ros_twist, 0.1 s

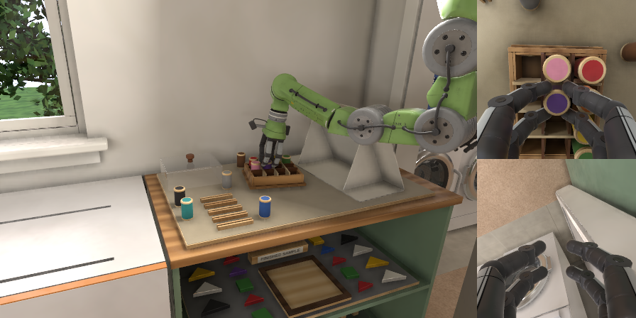R 708 -53 81, 22 20 -96, -27 95 14, 24, tips 18 -20 147, 18 20 147, -18 20 147, -18 -20 147. L 315 634 80, -5 16 -99, 90 43 2, 11, tips 19 14 146, 18 -13 146, -18 -13 146, -18 14 147. Base. Camera -746 435 494, 90 26 -35, 28 -96 1

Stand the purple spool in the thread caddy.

right_twist: {linear: {x: 0.000, y: 0.000, z: 0.000}, angular: {x: 0.00, y: 0.00, z: 0.00}}
right_gripper: {position: 0.023}
right_thumb: {thumb_x: 0.000, thumb_y: 0.000, thumb_z: 0.000}
right_index: {index_x: 0.000, index_y: 0.000, index_z: 0.000}
right_middle: {middle_x: 0.000, middle_y: 0.000, middle_z: 0.000}
right_ring: {ring_x: 0.000, ring_y: 0.000, ring_z: 0.000}
left_twist: {linear: {x: 0.000, y: 0.000, z: 0.000}, angular: {x: 0.00, y: 0.00, z: 0.00}}
left_gripper: {position: 0.000}
left_thumb: {thumb_x: 0.000, thumb_y: 0.000, thumb_z: 0.000}
left_index: {index_x: 0.000, index_y: -0.014, index_z: 0.004}
left_middle: {middle_x: 0.000, middle_y: 0.000, middle_z: 0.000}
left_ring: {ring_x: 0.000, ring_y: 0.000, ring_z: 0.000}
cmd_vel: {linear: {x: 0.000, y: 0.000}, angular: {z: 0.00}}
